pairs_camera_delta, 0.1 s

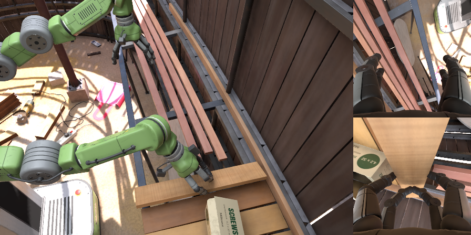R 87 189 783, 59 60 54, -21 -53 82, 62, tips 19 -39 146, 18 39 146, -18 5 145, -18 -5 145. L -168 -229 986, 7 69 72, -99 -4 13, 126, tips 18 74 147, 18 -74 147, -18 -74 147, -18 74 147. Camera 1786, 0 -62 -78

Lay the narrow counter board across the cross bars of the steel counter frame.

R: position x=+1 y=+5 z=+8 grip=-15 thumb thumb_x=+0 thumb_y=+29 thumb_z=-8 index index_x=+0 index_y=-42 index_z=-14 middle middle_x=+0 middle_y=-33 middle_z=-23 ring ring_x=+0 ring_y=+33 ring_z=-23 | L: position x=+0 y=+0 z=+0
